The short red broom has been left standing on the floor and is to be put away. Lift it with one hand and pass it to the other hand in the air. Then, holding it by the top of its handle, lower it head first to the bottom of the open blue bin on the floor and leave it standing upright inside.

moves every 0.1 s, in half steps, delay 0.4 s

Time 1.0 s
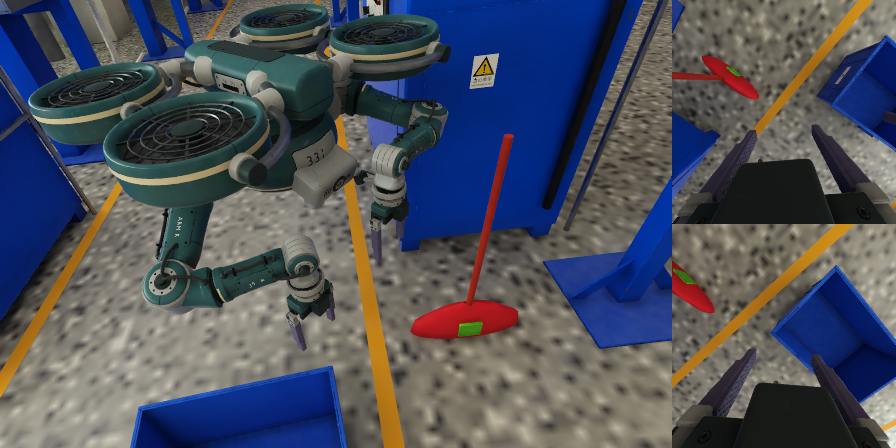C542 R476681362500600500437500422080e421625350 L517666408500600500438500422080e542611457

hold
L507504505499498498500
L520508512498496494500
L541518526497490487500
L563528540494484479500
L578536550492478473500
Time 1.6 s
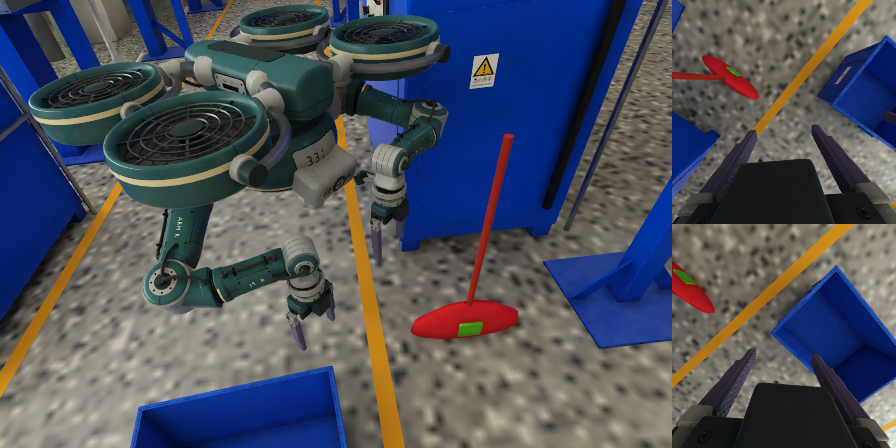C542 R475681362500600500437500422080e421625350 L518666409501600499438500421080e543611458

L585538555492476471500
L582538555492476471500
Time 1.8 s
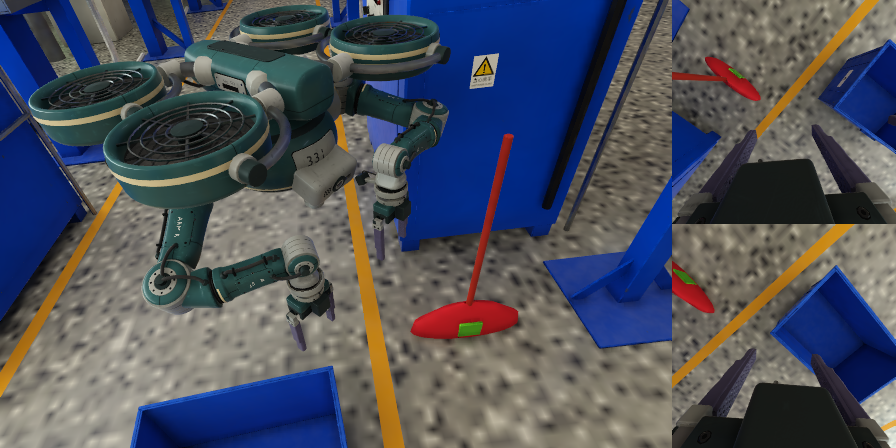C542 R475681362500600500437500422080e421625350 L521667411504600499440502420080e544612461

L579536554492476471500
L575536552491476469500
